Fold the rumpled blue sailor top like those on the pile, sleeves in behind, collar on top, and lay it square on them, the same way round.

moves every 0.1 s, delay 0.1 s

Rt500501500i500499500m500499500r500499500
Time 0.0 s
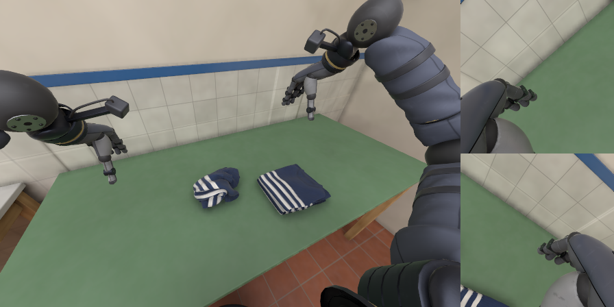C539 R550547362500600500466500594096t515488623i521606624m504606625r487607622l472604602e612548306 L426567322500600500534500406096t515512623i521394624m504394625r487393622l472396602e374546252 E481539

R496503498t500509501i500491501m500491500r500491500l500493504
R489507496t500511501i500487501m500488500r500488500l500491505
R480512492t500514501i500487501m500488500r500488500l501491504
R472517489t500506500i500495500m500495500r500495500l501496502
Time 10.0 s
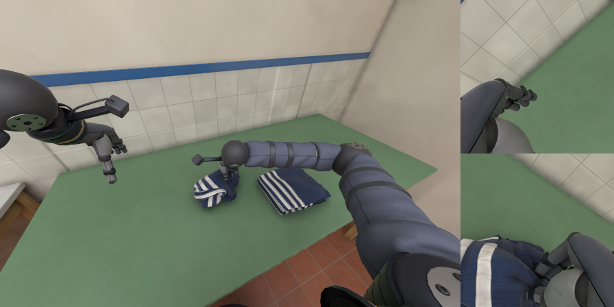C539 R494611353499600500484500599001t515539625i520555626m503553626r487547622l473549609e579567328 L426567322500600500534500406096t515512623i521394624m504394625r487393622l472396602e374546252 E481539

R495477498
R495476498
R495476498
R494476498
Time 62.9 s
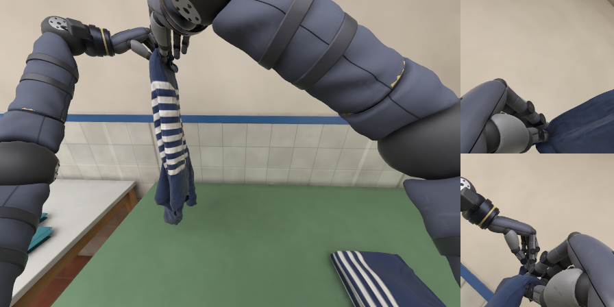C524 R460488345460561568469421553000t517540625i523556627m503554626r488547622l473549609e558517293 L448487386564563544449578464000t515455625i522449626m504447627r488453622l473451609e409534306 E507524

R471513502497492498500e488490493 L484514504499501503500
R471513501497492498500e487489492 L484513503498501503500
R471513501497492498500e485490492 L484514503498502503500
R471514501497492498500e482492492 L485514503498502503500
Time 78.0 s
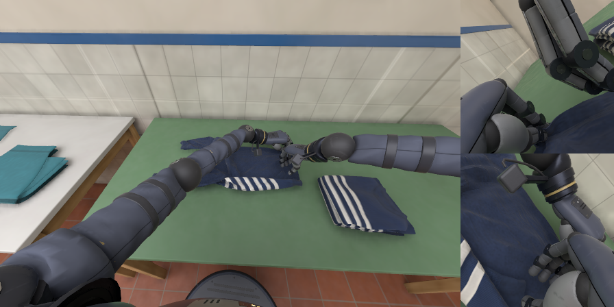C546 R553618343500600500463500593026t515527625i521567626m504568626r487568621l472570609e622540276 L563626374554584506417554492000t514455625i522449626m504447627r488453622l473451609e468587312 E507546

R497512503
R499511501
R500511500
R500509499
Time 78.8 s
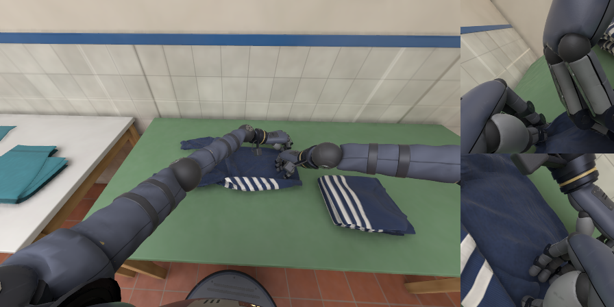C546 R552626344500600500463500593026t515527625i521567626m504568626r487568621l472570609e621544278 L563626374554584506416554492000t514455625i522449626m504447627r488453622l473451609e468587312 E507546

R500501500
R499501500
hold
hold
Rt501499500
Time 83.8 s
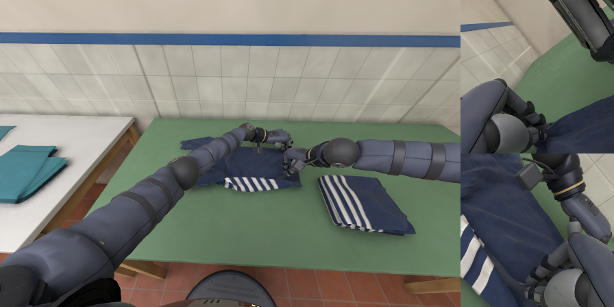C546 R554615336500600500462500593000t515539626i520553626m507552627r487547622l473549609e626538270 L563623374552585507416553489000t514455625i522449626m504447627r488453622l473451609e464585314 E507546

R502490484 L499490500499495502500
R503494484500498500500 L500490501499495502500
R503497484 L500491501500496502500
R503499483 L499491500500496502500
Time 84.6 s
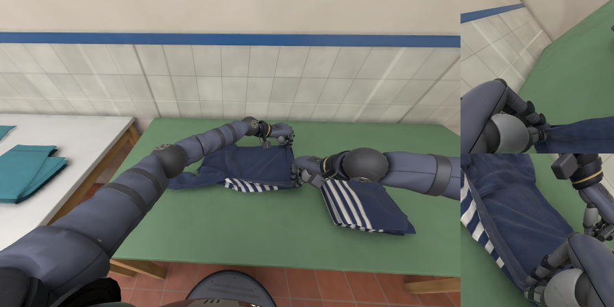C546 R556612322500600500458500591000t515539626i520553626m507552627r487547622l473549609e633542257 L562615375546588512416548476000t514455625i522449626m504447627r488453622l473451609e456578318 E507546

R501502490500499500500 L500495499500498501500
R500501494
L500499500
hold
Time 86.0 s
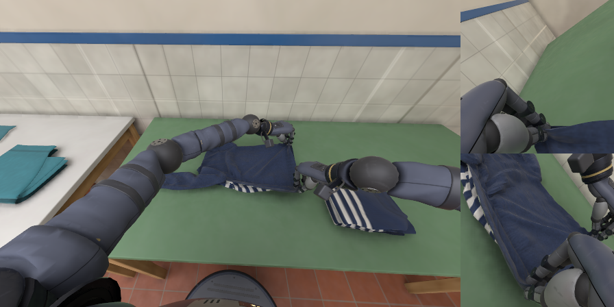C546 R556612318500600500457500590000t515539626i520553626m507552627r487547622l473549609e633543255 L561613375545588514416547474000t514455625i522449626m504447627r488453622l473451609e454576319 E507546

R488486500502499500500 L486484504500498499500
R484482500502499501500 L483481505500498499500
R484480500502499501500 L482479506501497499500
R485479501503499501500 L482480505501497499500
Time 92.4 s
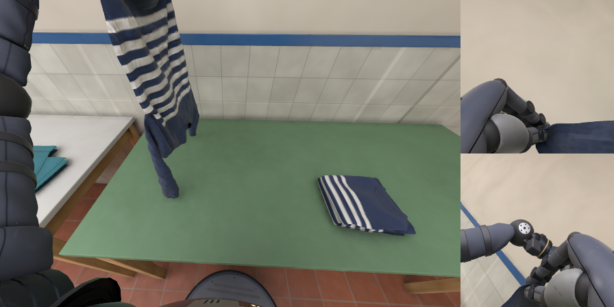C546 R454485334447571547447429547000t515539625i520554627m507552627r487547622l473549609e567495284 L453485399559557557459582460000t514455625i522449626m504447627r488453622l473451609e402529306 E507546

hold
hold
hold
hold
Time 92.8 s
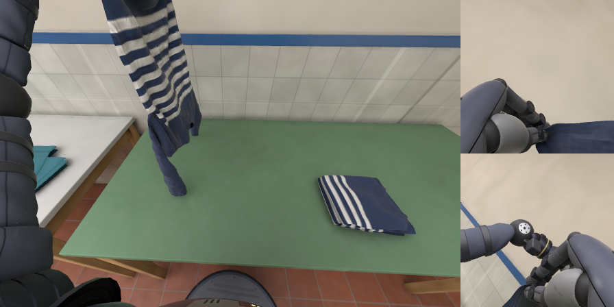C546 R454485334447571547447429547000t515539625i520554627m507552627r487547622l473549609e567495284 L453485399559557557459582460000t514455625i522449626m504447627r488453622l473451609e402529306 E507546

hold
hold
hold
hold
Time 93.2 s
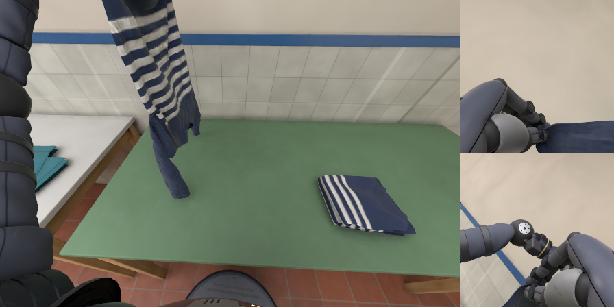C546 R454485334447571547447429547000t515539625i520554627m507552627r487547622l473549609e567495284 L453485399559557557459582460000t514455625i522449626m504447627r488453622l473451609e402529306 E507546

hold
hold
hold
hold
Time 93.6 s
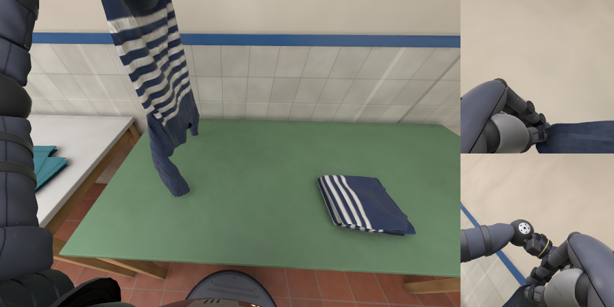C546 R454485334447571547447429547000t515539625i520554627m507552627r487547622l473549609e567495284 L453485399559557557459582460000t514455625i522449626m504447627r488453622l473451609e402529306 E507546

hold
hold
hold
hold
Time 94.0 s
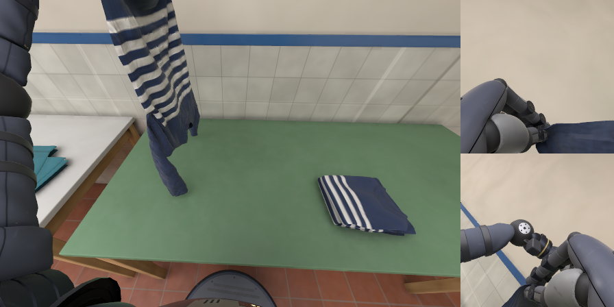C546 R454485334447571547447429547000t515539625i520554627m507552627r487547622l473549609e567495284 L453485399559557557459582460000t514455625i522449626m504447627r488453622l473451609e402529306 E507546

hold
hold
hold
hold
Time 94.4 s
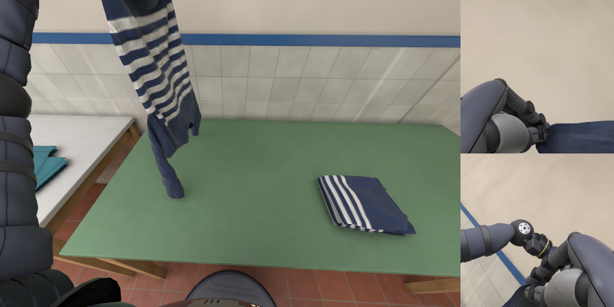C546 R454485334447571547447429547000t515539625i520554627m507552627r487547622l473549609e567495284 L453485399559557557459582460000t514455625i522449626m504447627r488453622l473451609e402529306 E507546

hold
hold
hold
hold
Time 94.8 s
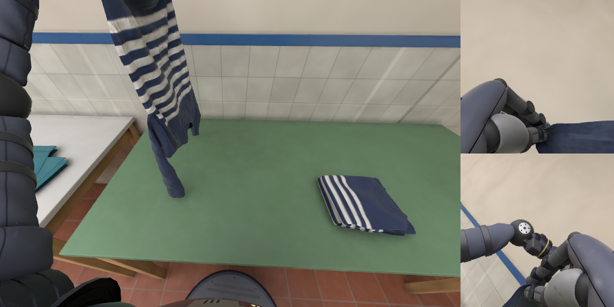C546 R454485334447571547447429547000t515539625i520554627m507552627r487547622l473549609e567495284 L453485399559557557459582460000t514455625i522449626m504447627r488453622l473451609e402529306 E507546

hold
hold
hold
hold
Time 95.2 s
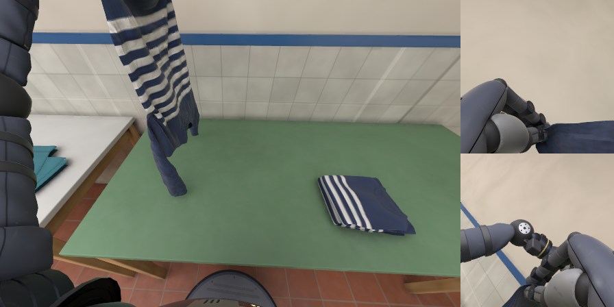C546 R454485334447571547447429547000t515539625i520554627m507552627r487547622l473549609e567495284 L453485399559557557459582460000t514455625i522449626m504447627r488453622l473451609e402529306 E507546

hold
R499500499
R496500500500499500500 L497500500
R493500500 L494500501
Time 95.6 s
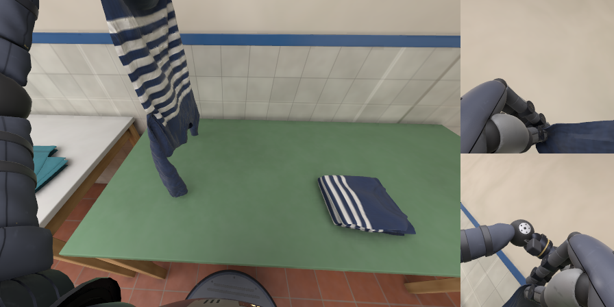C546 R454485334447571547447429547000t515539625i520554627m507552627r487547622l473549609e566495284 L453485399559557557459582460000t514455625i522449626m504447627r488453622l473451609e402529306 E507546

R489500500500498500500 L489500503500499500500
R484500499500497500500 L487501503
R483501500499497500500 L486501503499499501500
R483501500500497500500 L486501504499499501500
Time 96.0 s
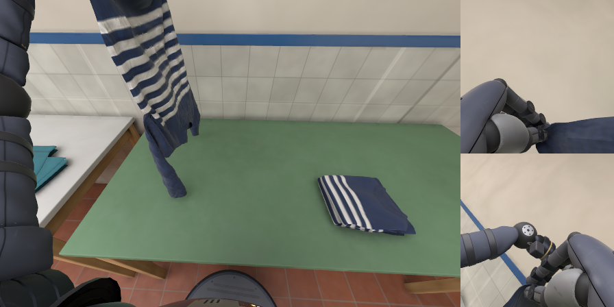C546 R447485334446571544445430545000t515539625i520554627m507552627r487547622l473549609e561496285 L447485400558558557459581459000t514455625i522449626m504447627r488453622l473451609e402529305 E507546

R484500500500497500500 L486500504
R484500499500496500500e485499499 L487500503500499500500
R484500499500496500500e485496496 L486499503
R485499499500497500500e486495495 L486500503500499501500
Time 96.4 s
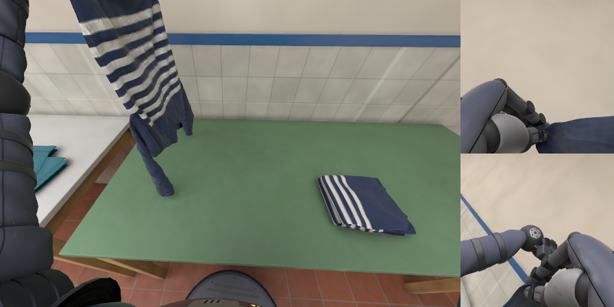C546 R441486334444572541442430542000t515539625i520554627m507552627r487547622l473549609e556496286 L442486401558558557459581459000t514455625i522449626m504447627r488453622l473451609e403528305 E507546

R487500499500498500500e488496496 L489500502
R491500500500498500500e491498497 L493500502
R496500500500499500500e495499499 L497500502
hold
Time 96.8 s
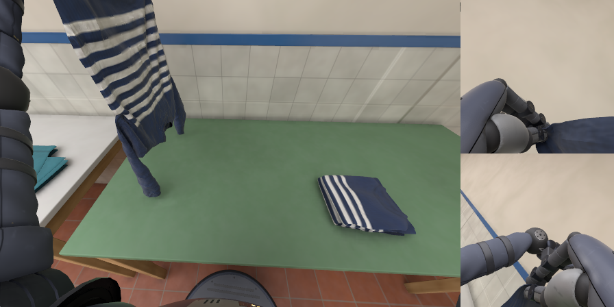C546 R436486334443572539441430541000t515539625i520554627m507552627r487547622l473549609e551495284 L437486403557559557459581458000t514455625i522449626m504447627r488453622l473451609e405526306 E507546

hold
hold
hold
hold
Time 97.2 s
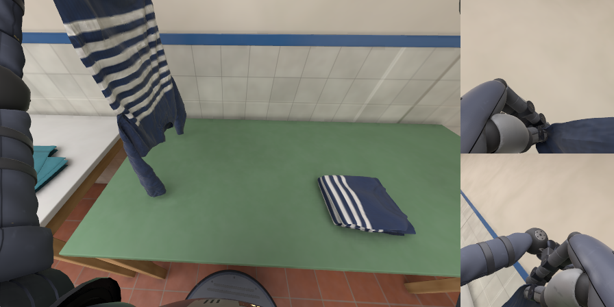C546 R436486334443572539441430541000t515539625i520554627m507552627r487547622l473549609e551495284 L437486403557559557458581458000t514455625i522449626m504447627r488453622l473451609e404526306 E507546

hold
L500499499
hold
R501499499
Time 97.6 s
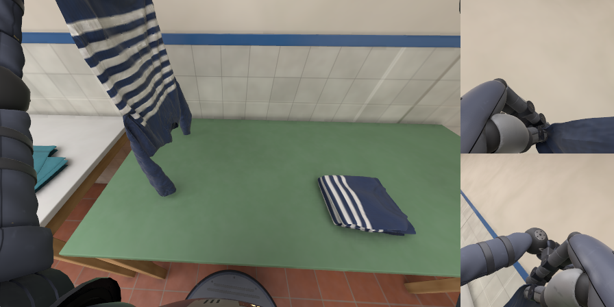C546 R436486334443572539441430541000t515539625i520554627m507552627r487547622l473549609e551495284 L437486403557559557458581458000t514455625i522449626m504447627r488453622l473451609e404526306 E507546

L500498499
hold
hold
hold
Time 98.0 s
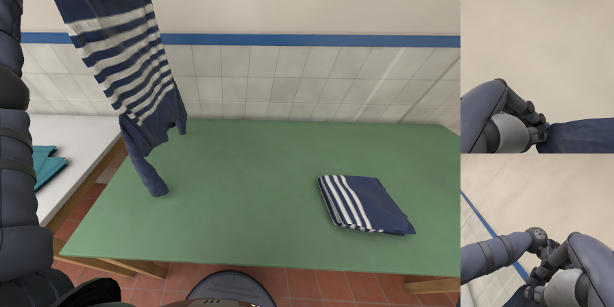C546 R436486334443572539441430541000t515539625i520554627m507552627r487547622l473549609e551495284 L437485403557559557458581458000t514455625i522449626m504447627r488453622l473451609e404526306 E507546

hold
hold
hold
hold
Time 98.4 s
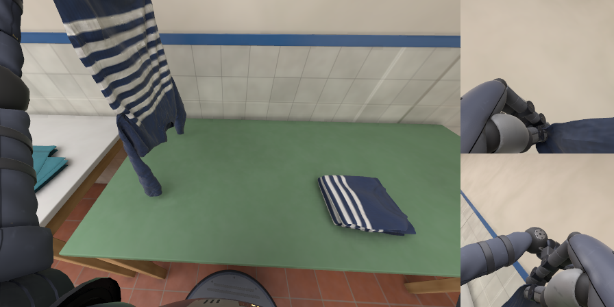C546 R436486334443572539441430541000t515539625i520554627m507552627r487547622l473549609e551495284 L437485403557559557458581458000t514455625i522449626m504447627r488453622l473451609e404526306 E507546

hold
hold
hold
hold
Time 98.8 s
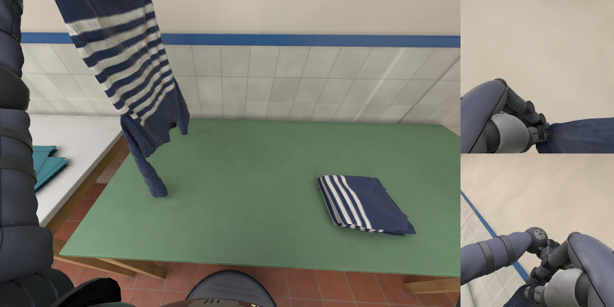C546 R436486334443572539441430541000t515539625i520554627m507552627r487547622l473549609e551495284 L437485403557559557458581458000t514455625i522449626m504447627r488453622l473451609e404526306 E507546

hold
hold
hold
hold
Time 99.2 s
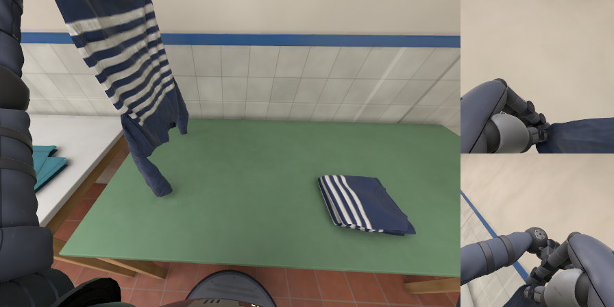C546 R436486334443572539441430541000t515539625i520554627m507552627r487547622l473549609e551495284 L437485403557559557458581458000t514455625i522449626m504447627r488453622l473451609e404526306 E507546

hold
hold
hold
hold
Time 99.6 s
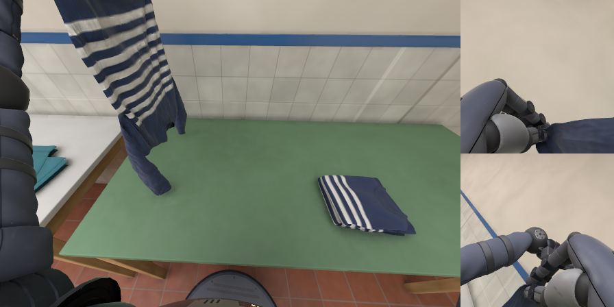C546 R436486334443572539441430541000t515539625i520554627m507552627r487547622l473549609e551495284 L437485403557559557458581458000t514455625i522449626m504447627r488453622l473451609e404526306 E507546

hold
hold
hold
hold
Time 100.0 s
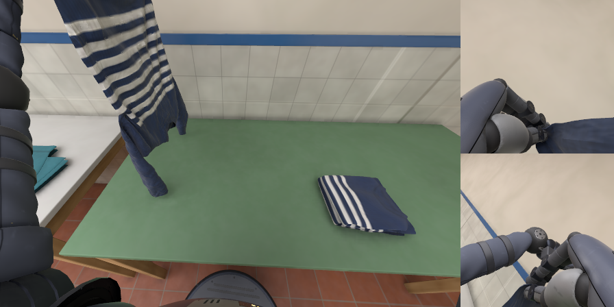C546 R436486334443572539441430541000t515539625i520554627m507552627r487547622l473549609e551495284 L437485403557559557458581458000t514455625i522449626m504447627r488453622l473451609e404526306 E507546

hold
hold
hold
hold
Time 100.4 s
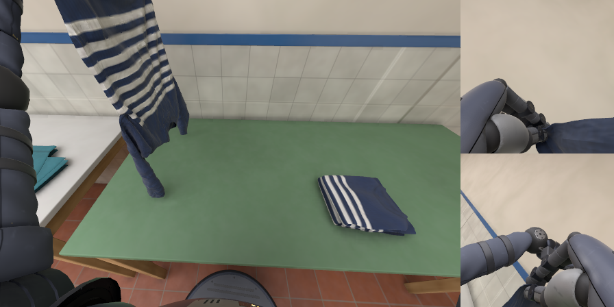C546 R436486334443572539441430541000t515539625i520554627m507552627r487547622l473549609e551495284 L437485403557559557458581458000t514455625i522449626m504447627r488453622l473451609e404526306 E507546

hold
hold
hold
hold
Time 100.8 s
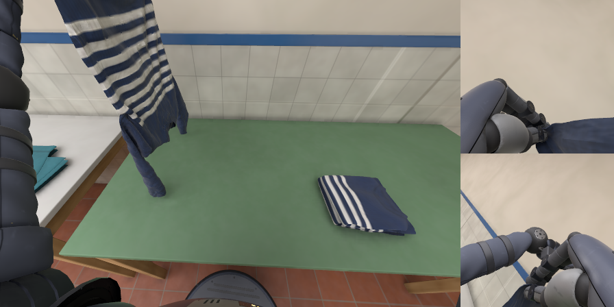C546 R436486334443572539441430541000t515539625i520554627m507552627r487547622l473549609e551495284 L437485403557559557458581458000t514455625i522449626m504447627r488453622l473451609e404526306 E507546

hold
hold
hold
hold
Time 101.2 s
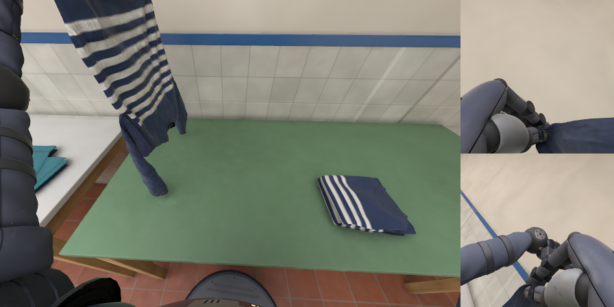C546 R436486334443572539441430541000t515539625i520554627m507552627r487547622l473549609e551495284 L437485403557559557458581458000t514455625i522449626m504447627r488453622l473451609e404526306 E507546

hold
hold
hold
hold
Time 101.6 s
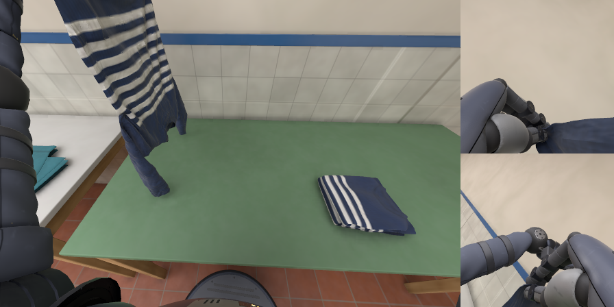C546 R436486334443572539441430541000t515539625i520554627m507552627r487547622l473549609e551495284 L437485403557559557458581458000t514455625i522449626m504447627r488453622l473451609e404526306 E507546

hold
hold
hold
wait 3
R503506498499500499500 L503506499499500501500
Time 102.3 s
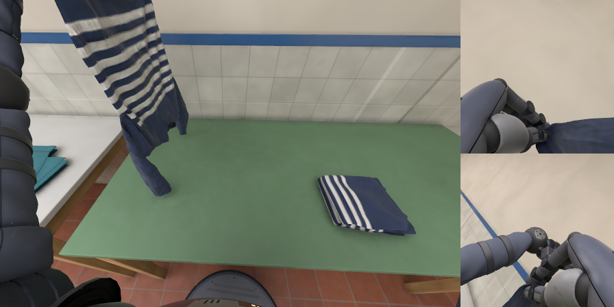C546 R436486334443572539441430541000t515539625i520554627m507552627r487547622l473549609e551495284 L437485403557559557458581458000t514455625i522449626m504447627r488453622l473451609e404526306 E507546

R505513498498501498500 L506514499
R508521498497502496500 L509523499498501502500
R509528497497502495500 L511528499498501502500e485517497
R510531496496502495500 L512531499498501502500e484516495
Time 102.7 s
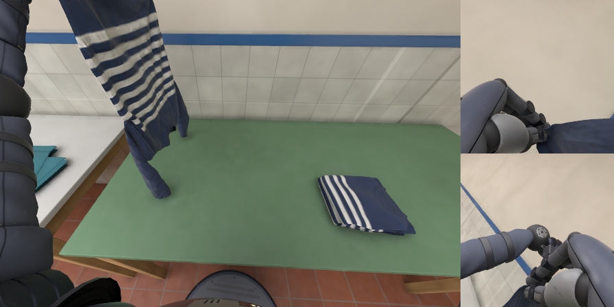C546 R439493333447575538439434544000t515539625i520554627m507552627r487547622l473549609e555494284 L440493402556562556456579457000t514455625i522449626m504447627r488453622l473451609e399532305 E507546

R511530496496502495500 L513531498497501503500e488516496
R511530496496502495500 L513531497497502503500
R511530497496502495500 L513530498497502502500
R511531497496502495500 L512531499497501503500
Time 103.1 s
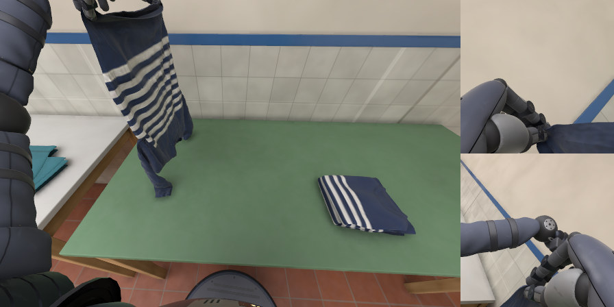C546 R443507332453581535436441550000t515539626i520554627m507552627r487547622l473549609e560494284 L445507401554566552452575455000t514454625i522449626m504447627r488453622l473451609e395539304 E507546

R511531497496503495500 L512531499498501503500
R511530496496503495500e505498497 L512531498498502503500
R511529496496502495500e505498498 L513530498498502502500
R513529496497502495500 L515528498498502502500
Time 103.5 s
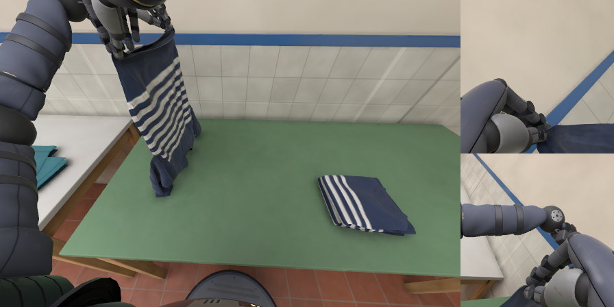C546 R448520330461586532434449555000t515539626i520554627m507552627r487547622l473549609e563494283 L451521401553570548448571453000t514454625i522449626m504447627r488453622l473451609e392545303 E507546

R517528497497502496500 L518527498498502502500
R521525497497502497500 L522525497
R524523497497502497500 L524524497499501501500e500507501
R524522496497502497500 L524523496499502501500e500505500
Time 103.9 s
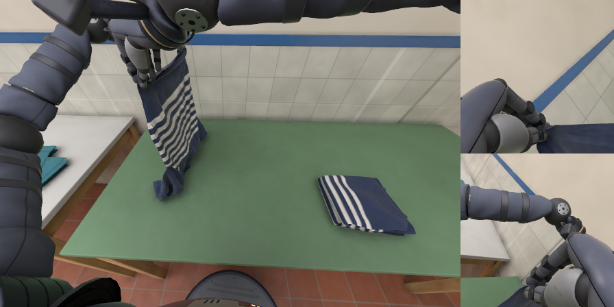C546 R456533329466589529433455559000t515539626i520554627m507552627r487547622l473549609e569495283 L459533400552572546446569453000t514454625i522449626m504447627r488453622l473451609e392550303 E507546

R523522496497502498500 L524523496499502501500
R523523496497502498500 L524523497499502501500
R524523496497502498500 L525523498500502501500
R525523497498502497500 L525523497500502501500
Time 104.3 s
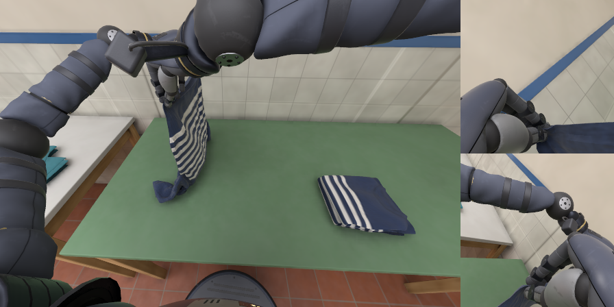C546 R467543327470592527434460563000t515539626i520554627m507552627r487547622l473549609e577497283 L470543398552574543443568453000t514454625i522449626m504447627r488453622l473451609e394553304 E507546

R524523496498502497500e516504497 L525523497499502501500
R524523496497502498500e516504497 L524523497499502501500
R524522496497502498500 L524522497500502501500
R524523497497502497500 L524523497500502501500
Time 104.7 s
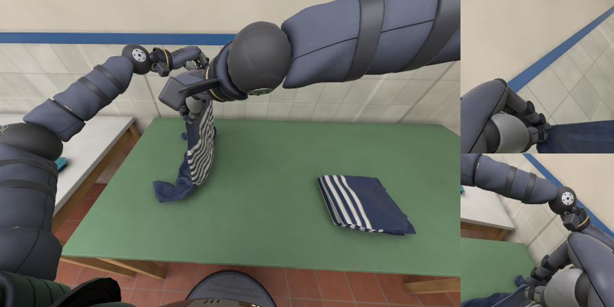C546 R478553326474593524434464567000t515539626i520554627m507552627r487547622l473549609e585499282 L480553397553575541441566454000t514454625i522449626m504447627r488453622l473451609e397557307 E507546

R524523497497502497500 L525524497499502501500
R524523497498502498500 L524523497499502500500e509504506
R524523496498502498500 L524523497500502501500e509505505
R524523496497502498500 L524522496500502501500e511508506
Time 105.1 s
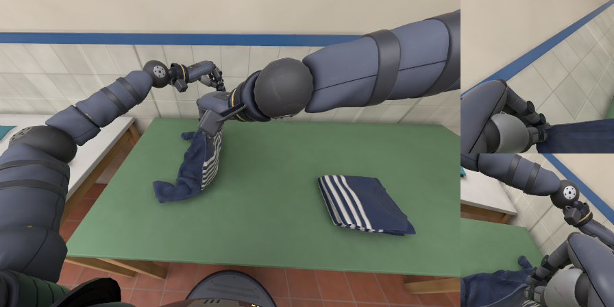C546 R488563325478595522435469570000t515539626i520554626m507552627r487547622l473549609e593504282 L491564396553576538439565456000t514454625i522449626m504447627r488453622l473451609e401559309 E507546

R524523496497502497500 L524523496499502501500e512509506
R523523496497502497500 L524524497e513508507
R523522497498502498500 L524523498500502501500e514507507
R524523497498502498500 L524522497500502501500
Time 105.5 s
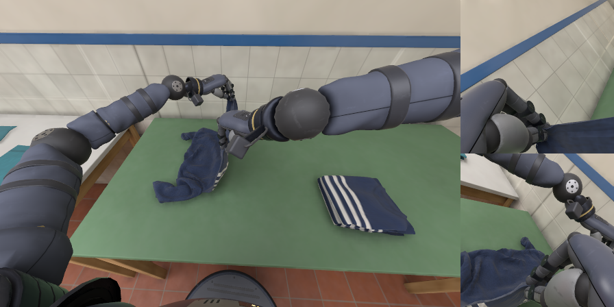C546 R499573323482597519437474573000t515539626i520554626m507552627r487547622l473549609e600509281 L502574395553577536437564457000t514454625i522449626m504447627r488453622l473451609e406563312 E507546

R524523496497502498500 L525523497500502501500
R524523496497502497500 L524524497499502501500
R524523497497502497500 L524523497
R524523497497502498500e514511494 L524523497500502501500
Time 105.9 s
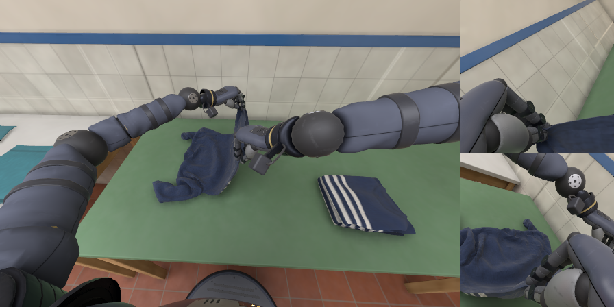C546 R510584322486598515438479576000t515539626i520554626m507552627r487547622l473549609e607515279 L512584393553578534434563458000t514454625i522449626m504447627r488453622l473451609e413567315 E507546

R524523497498502498500 L524523497500502501500
R524523496498502497500 L524522497499502501500
R524523496497502497500 L524523497
R523523497497502498500 L524523497500502500500
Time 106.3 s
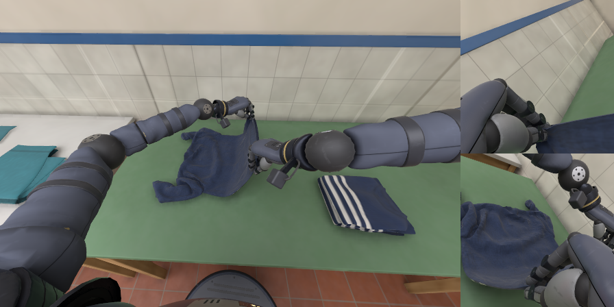C546 R520594320489599512440484578000t515539625i520554626m507552627r487547622l473549609e614521276 L523595392553579531432561460000t514454625i522449626m504446627r488453622l473451609e422573317 E507546

R523523497497502498500e517519491 L524523497500502501500
R524523496497502498500e518524490 L524523497500502501500e522510502
R524522496498502498500e519527489 L525523497500502501500e524511501
R524523497498502497500e518526488 L525523497499502501500
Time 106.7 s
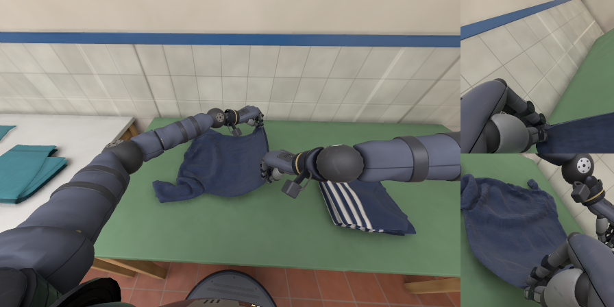C546 R531604319492599508442489580000t515539625i520554626m507552627r487547622l473549609e622531272 L534605391553580529430560462000t514454625i522449626m504446627r488453622l473451609e432578318 E507546

R524523497498502497500e517526486 L524523497
R524522497497502498500e514524485 L523522497500501501500
R523520497497502498500e512518485 L522519497500502501500
R521517497498502498500e511516485 L521517497
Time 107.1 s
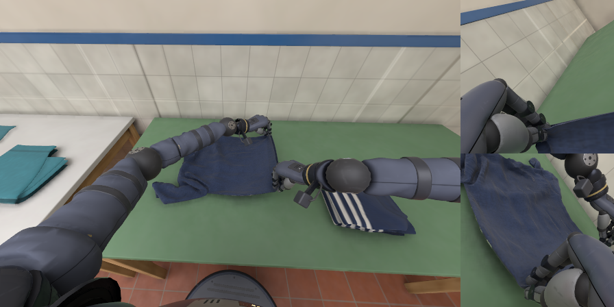C546 R542614318496600505444494583000t515539625i520554626m507552627r487547622l473549609e628541266 L544615389552581527428559463000t514454625i522449626m504446627r488453622l473451609e444585316 E507546

R520514497499502499500e512515482 L520514498
R519511497499502499500e508511484 L518512498500501500500
R518509497498501499500e508510484 L517509498
R518509498498501499500e507512484 L516508498
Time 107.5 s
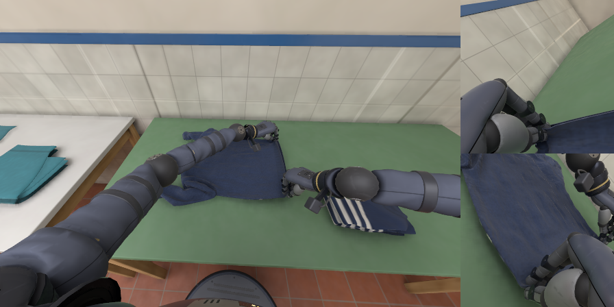C546 R550620317498600503446496584000t515539625i520554626m507552627r487547622l473549609e633546258 L553621389553581526427559464000t514454625i522449626m504446627r488453622l473451609e454588315 E507546

R518509498499501499500 L516508498
R518509498499501499500 L517508498
R517508498498501499500 L516507498e521499495
R514506498 L513507498500501500500e518496496
